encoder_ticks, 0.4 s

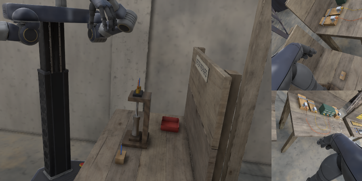R joints 90 98 -33 86 95 -110 3, 350 -469 605, 0 0 -100, 100 0 0, 96, tips 15 -12 123, 21 106 124, 4 106 125, -13 107 122, -28 104 102. L joints -7 109 -57 68 57 -116 61, 490 -72 602, 0 1 -100, -100 0 0, 96, tips 15 12 123, 21 -106 124, 4 -106 125, -13 -107 122, -28 -104 102. Torso joints 661. Base. Camera 1284 -618 642, -68 67 -30, 69 73 6
3072,3161,1673,3028,3131,796,2079,96,15,-12,123,21,106,124,4,106,125,-13,107,122,-28,104,102,1969,3293,1404,2823,2695,733,2746,96,15,12,123,21,-106,124,4,-106,125,-13,-107,122,-28,-104,102,661,0,0,2048

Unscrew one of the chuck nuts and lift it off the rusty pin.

3072,3158,1670,3022,3127,797,2071,96,15,-12,123,21,106,124,4,106,125,-13,107,122,-28,104,102,1961,3294,1399,2814,2692,735,2746,96,15,12,123,21,-106,124,4,-106,125,-13,-107,122,-28,-104,102,661,0,-1,2046
